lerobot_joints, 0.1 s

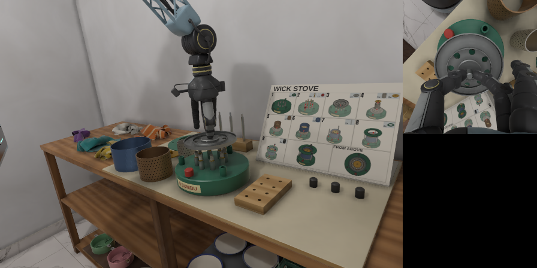R joints -5 37 -5 104 5 39 -68, 721 25 186, 0 1 -100, 42 91 1, 9, tips 0 -18 175, 30 97 176, 0 15 177, -30 95 176. Torso joints 597. Camera 294 -673 419, 47 83 -28, 85 -52 -12
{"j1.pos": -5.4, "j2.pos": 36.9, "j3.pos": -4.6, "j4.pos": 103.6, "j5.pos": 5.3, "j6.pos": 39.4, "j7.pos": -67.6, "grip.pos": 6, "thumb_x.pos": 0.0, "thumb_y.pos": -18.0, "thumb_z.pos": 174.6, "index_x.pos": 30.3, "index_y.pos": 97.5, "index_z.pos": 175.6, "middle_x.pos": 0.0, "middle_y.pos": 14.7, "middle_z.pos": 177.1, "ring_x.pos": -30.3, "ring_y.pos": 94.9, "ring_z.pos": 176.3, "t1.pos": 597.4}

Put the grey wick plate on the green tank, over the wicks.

{"j1.pos": -5.2, "j2.pos": 38.6, "j3.pos": -3.8, "j4.pos": 103.9, "j5.pos": 5.4, "j6.pos": 37.5, "j7.pos": -67.4, "grip.pos": 0, "thumb_x.pos": 0.0, "thumb_y.pos": 0.6, "thumb_z.pos": 166.3, "index_x.pos": 30.3, "index_y.pos": 97.1, "index_z.pos": 175.8, "middle_x.pos": 0.0, "middle_y.pos": -13.5, "middle_z.pos": 163.0, "ring_x.pos": -30.3, "ring_y.pos": 94.5, "ring_z.pos": 176.5, "t1.pos": 597.4}
